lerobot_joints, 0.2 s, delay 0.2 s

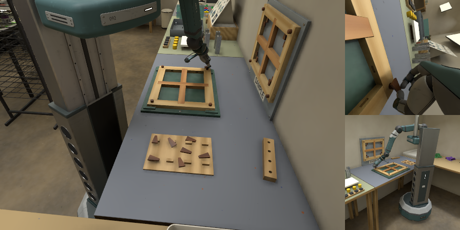R joints -86 89 71 -30 -50, 124 650 853, 49 33 -81, -56 83 0, 1, tips 18 34 106, 19 57 108, 6 44 66. Torso joints 900. Base. Camera 586 -389 1366, -45 65 -62, 82 58 1
{"j1.pos": -85.8, "j2.pos": 89.1, "j3.pos": 71.1, "j4.pos": -30.0, "j5.pos": -50.4, "grip.pos": 1, "thumb_x.pos": 18.4, "thumb_y.pos": 34.1, "thumb_z.pos": 106.2, "index_x.pos": 19.1, "index_y.pos": 56.8, "index_z.pos": 108.0, "middle_x.pos": 6.3, "middle_y.pos": 43.7, "middle_z.pos": 66.2, "t1.pos": 899.7, "forward.pos": 0.0, "left.pos": 0.0, "turn_left.pos": 0.0}

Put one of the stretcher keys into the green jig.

{"j1.pos": -85.9, "j2.pos": 89.6, "j3.pos": 70.4, "j4.pos": -29.8, "j5.pos": -50.4, "grip.pos": 0, "thumb_x.pos": 18.4, "thumb_y.pos": 35.1, "thumb_z.pos": 106.2, "index_x.pos": 19.1, "index_y.pos": 55.8, "index_z.pos": 108.0, "middle_x.pos": 6.3, "middle_y.pos": 43.7, "middle_z.pos": 66.4, "t1.pos": 899.7, "forward.pos": 0.2, "left.pos": 0.0, "turn_left.pos": 0.0}
